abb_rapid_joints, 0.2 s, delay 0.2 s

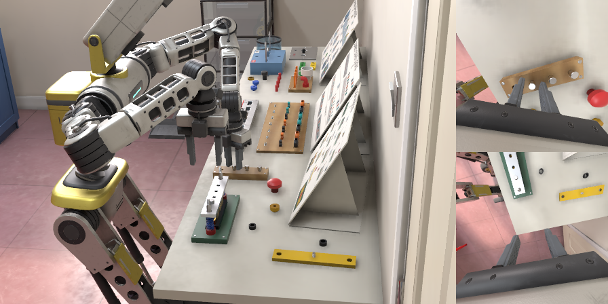R joints 119 65 -93 111 -70 107 -42, 369 -290 291, 0 0 -100, 100 2 0, 51. L joints 105 41 -126 124 -96 62 -38, 344 156 43, 1 0 -100, 88 -48 1, 30. Torso joints 385. Base. Camera 708 -1606 986, -19 87 -45, 98 19 -5
T_ROB_R: MoveAbsJ [118.9,65.1,-92.6,111.3,-69.7,107.3,-42.3], vmax, fine, tool0;
T_ROB_R: g_MoveTo 50.8;
T_ROB_L: MoveAbsJ [104.6,40.6,-125.7,123.5,-95.5,62.2,-37.9], vmax, fine, tool0;
T_ROB_L: g_MoveTo 29.8;
Set_torso [384.7];
Set_base [0.0,0.0,0.0];

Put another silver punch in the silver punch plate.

T_ROB_L: MoveAbsJ [104.4,40.4,-125.7,123.4,-95.5,62.2,-37.8], vmax, fine, tool0;
T_ROB_L: g_MoveTo 0.0;
Set_base [0.1,0.0,0.0];
